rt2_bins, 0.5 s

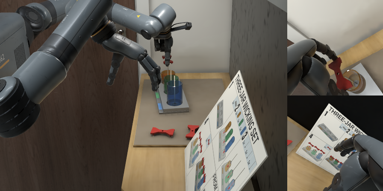R 479 -74 284, 0 0 -100, 100 0 0, 96, tips 17 -13 122, 29 106 123, 6 107 125, -18 107 121. L 512 484 129, 1 0 -100, 19 -98 0, 46, tips 16 -4 123, 27 -87 125, 6 -44 65, -13 -41 58. Base. Camera 664 -1103 753, -14 89 -44, 99 13 -4

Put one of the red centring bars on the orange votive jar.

0 128 128 128 128 128 128 0 128 128 128 128 128 128 128 128 128 128 128 128 129 128 109 130 131 135 173 128 128 128 128 128 128 128 128 128 128 128 128 128 128 128
